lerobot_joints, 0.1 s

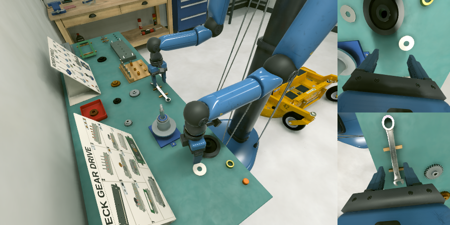R joints 10 -1 93 0 -92 79, 421 -279 77, 0 0 -100, 100 1 0, 50. L joints -2 14 77 0 -91 -13, 520 196 90, 0 -1 -100, 27 96 0, 77. Torso joints 845. Base. Camera 720 439 673, -28 -60 -75, -87 49 -7
{"right_j1.pos": 10.5, "right_j2.pos": -1.3, "right_j3.pos": 93.5, "right_j4.pos": 0.0, "right_j5.pos": -92.3, "right_j6.pos": 79.0, "right_grip.pos": 53, "left_j1.pos": -2.4, "left_j2.pos": 13.6, "left_j3.pos": 77.4, "left_j4.pos": 0.3, "left_j5.pos": -90.8, "left_j6.pos": -13.3, "left_grip.pos": 82, "t1.pos": 845.0, "forward.pos": 0.0, "left.pos": 0.0, "turn_left.pos": 0.0}

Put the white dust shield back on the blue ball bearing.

{"right_j1.pos": 10.5, "right_j2.pos": -1.3, "right_j3.pos": 93.4, "right_j4.pos": 0.0, "right_j5.pos": -92.3, "right_j6.pos": 79.0, "right_grip.pos": 53, "left_j1.pos": 2.1, "left_j2.pos": 13.8, "left_j3.pos": 71.7, "left_j4.pos": 0.0, "left_j5.pos": -85.5, "left_j6.pos": -2.3, "left_grip.pos": 82, "t1.pos": 845.0, "forward.pos": -0.1, "left.pos": 0.0, "turn_left.pos": 0.0}
